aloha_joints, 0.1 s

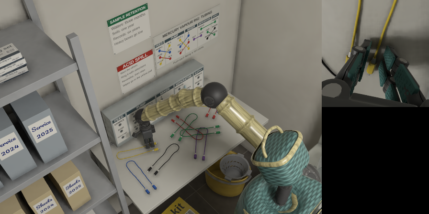R joints 126 -8 17 78 -13 -52 142, 853 -1 25, -4 -4 -100, 89 -46 -1, 26. Torso joints 577. Base. Camera -166 687 1539, 56 -44 -71, -67 -74 -7
[2.208, -0.137, 0.290, 1.358, -0.234, -0.912, 2.486, 0.23, 0.577, 0.000, 0.000, 0.000]

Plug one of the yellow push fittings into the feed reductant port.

[2.195, -0.134, 0.295, 1.358, -0.248, -0.903, 2.496, 0.23, 0.578, 0.000, 0.000, 0.000]
